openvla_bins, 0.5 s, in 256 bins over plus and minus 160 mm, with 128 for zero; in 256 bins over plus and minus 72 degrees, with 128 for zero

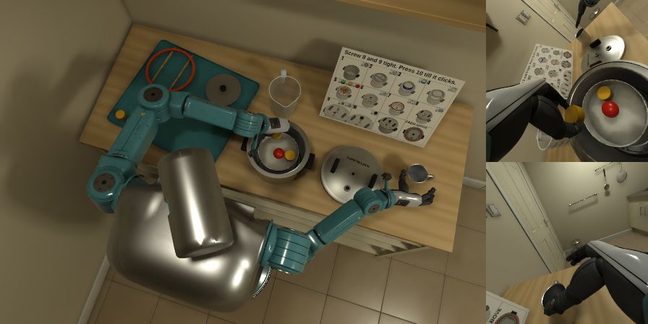R 588 68 1249, 57 -55 62, 79 57 -22, 92, tips 15 -7 124, 21 101 125, 4 100 125. L 114 -105 1284, 0 10 100, -97 25 -3, 21, tips 16 -22 124, 14 -71 126, 7 -45 63. Base. Camera 1395, -5 -30 -95

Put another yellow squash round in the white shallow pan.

128 128 128 128 128 128 247 128 128 128 128 128 128 128 128 128 128 130 137 128 128 128 17 127 128 128 128 128 128 128 128 128 128 128 128
